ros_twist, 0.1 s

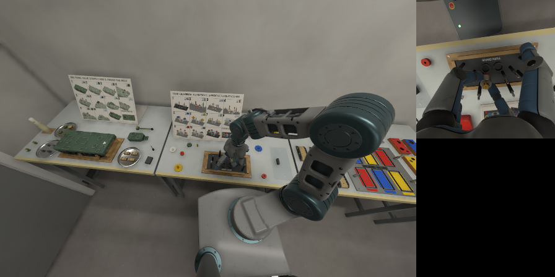R 337 9 102, 0 -1 -100, 88 47 0, 19, tips 0 -19 157, 99 0 155, 0 19 157, -99 0 155. Base. Camera 12 159 756, 58 -4 -82, -7 -100 0

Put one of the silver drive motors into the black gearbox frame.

twist: {linear: {x: 0.002, y: 0.006, z: -0.104}, angular: {x: 0.00, y: 0.00, z: 0.00}}
gripper: {position: 0.004}
thumb: {thumb_x: 0.000, thumb_y: 0.000, thumb_z: 0.000}
index: {index_x: 0.000, index_y: 0.000, index_z: 0.000}
middle: {middle_x: 0.000, middle_y: 0.000, middle_z: 0.000}
ring: {ring_x: 0.000, ring_y: 0.000, ring_z: 0.000}
cmd_vel: {linear: {x: 0.000, y: 0.000}, angular: {z: 0.00}}
